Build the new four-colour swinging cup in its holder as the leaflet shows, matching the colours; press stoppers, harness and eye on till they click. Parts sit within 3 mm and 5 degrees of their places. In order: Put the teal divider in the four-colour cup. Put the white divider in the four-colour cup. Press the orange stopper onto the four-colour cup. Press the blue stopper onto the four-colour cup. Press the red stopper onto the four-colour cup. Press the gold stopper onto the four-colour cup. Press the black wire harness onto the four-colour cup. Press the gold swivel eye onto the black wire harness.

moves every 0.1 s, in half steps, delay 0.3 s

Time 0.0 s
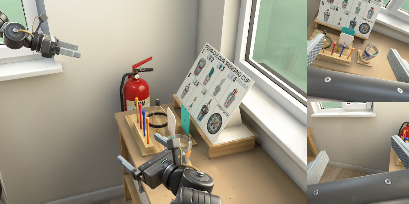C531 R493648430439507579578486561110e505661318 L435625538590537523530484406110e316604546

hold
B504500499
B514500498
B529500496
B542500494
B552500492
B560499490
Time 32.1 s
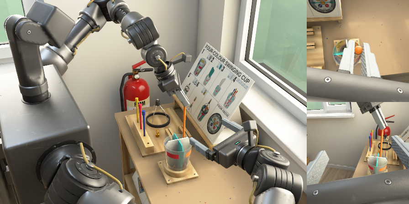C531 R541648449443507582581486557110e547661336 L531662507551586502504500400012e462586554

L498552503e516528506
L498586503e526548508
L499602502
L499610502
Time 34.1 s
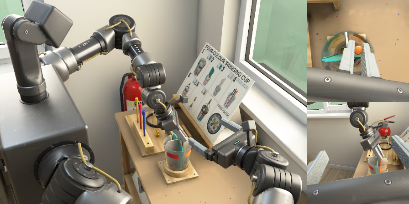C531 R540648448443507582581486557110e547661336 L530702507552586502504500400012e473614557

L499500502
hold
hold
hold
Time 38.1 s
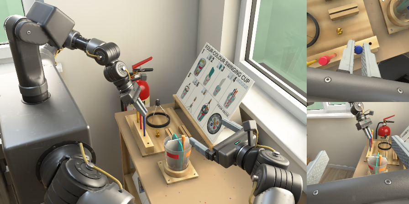C531 R541648448443507582581486557110e547661336 L492702552551586490481500402013e403625585

L500446500e498470496
L500412500500498500500
L499392497500496500500
L501382498500494500500
L500382500499492502500
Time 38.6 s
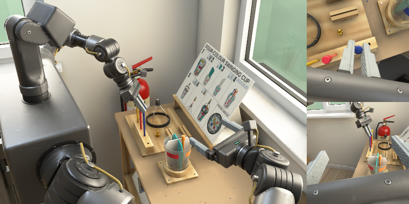C531 R541648449443507582581486557110e547661336 L492696552551586490481500402012e402623585

L505382496499492502500
L511384488502490501500e519430486
L526398465502490501500
L542414441502490501500
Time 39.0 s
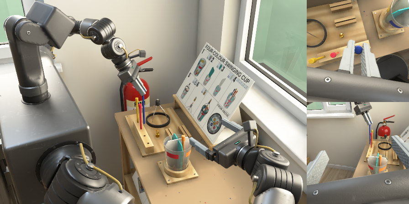C531 R541648448443507582581486557110e547661336 L492675552551586492485500401012e401614583

L558446421500490500500
L566474412500490500500
L570496405498490499500e619442459
L568506406498492499500e620448450
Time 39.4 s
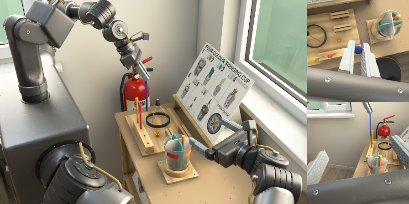C531 R540648448443507582581486557110e547661336 L497656545551586496492500400012e408601580

L565510406500494500500e620456443
L563510410500494500500e614464437
L554508423500494500500
L541506443
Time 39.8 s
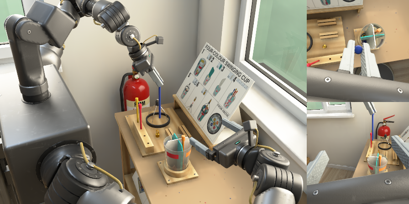C531 R541648449443507582581486557110e547661336 L510655527551586499498500400012e430589573

L522504467498498499500
L508500488
hold
L499498502
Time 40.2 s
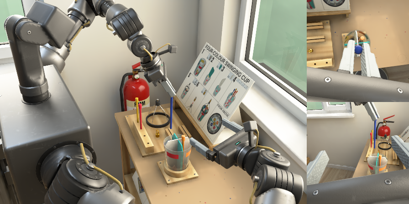C531 R541648448443507582581486557110e547661336 L520657513551586501501500400012e449583562

hold
hold
hold
hold
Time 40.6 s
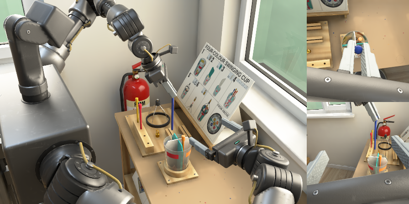C531 R540648449443507582581486557110e547661336 L520657513551586500502499400012e450583561

L500500500
hold
hold
L499532497
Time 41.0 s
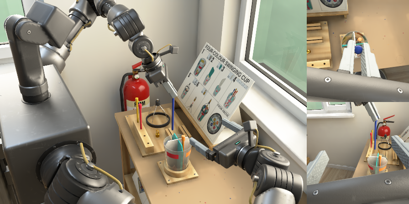C531 R541648448443507582581486557110e547661336 L520657513551586501502500400012e451583560

L499568497
L500602500
L501614503e543570507
L500620500
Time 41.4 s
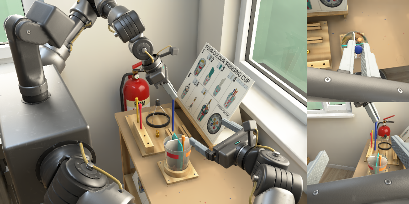C531 R541648448443507582581486557110e547661336 L520660512551586501502500400012e451584561

L498616499
L498596499
L497572501
L499550502
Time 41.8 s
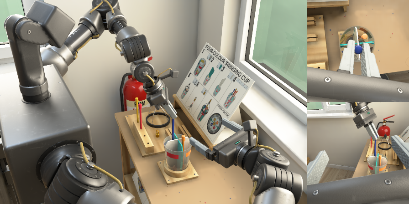C531 R541648449443507582581486557110e547661336 L521682512551586501502500400012e459597562

L500536500
L500528500
L498526499
L498526499
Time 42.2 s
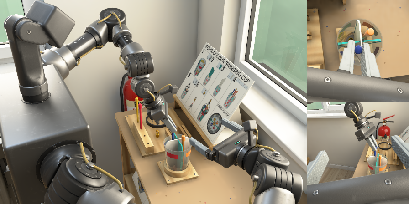C531 R541648448443507582581486557110e547661336 L521695512551586501502500400012e464610564

L500528500e511518495
L500528500
L499524502
L499526502
